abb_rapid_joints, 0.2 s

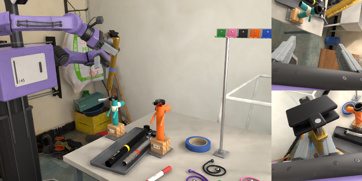R joints 133 15 64 81 122 37 19, 601 103 444, 48 67 -57, 57 -73 -38, 27. L joints 145 107 53 137 88 76 19, 410 244 305, 44 -62 -65, -8 -74 66, 94. Torso joints 719. Camera 1297 -811 576, -52 81 -27, 85 53 -3
T_ROB_R: MoveAbsJ [132.7,15.3,64.3,80.7,122.3,37.1,18.7], vmax, fine, tool0;
T_ROB_R: g_MoveTo 26.6;
T_ROB_L: MoveAbsJ [145.2,107.0,53.5,137.2,87.6,76.3,19.2], vmax, fine, tool0;
T_ROB_L: g_MoveTo 93.9;
Set_torso [719.4];

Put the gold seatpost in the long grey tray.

T_ROB_R: MoveAbsJ [133.7,12.6,60.9,75.0,124.8,43.1,28.3], vmax, fine, tool0;
T_ROB_R: g_MoveTo 0.0;
T_ROB_L: MoveAbsJ [145.2,107.1,53.5,137.2,87.6,76.4,19.2], vmax, fine, tool0;
T_ROB_L: g_MoveTo 94.0;
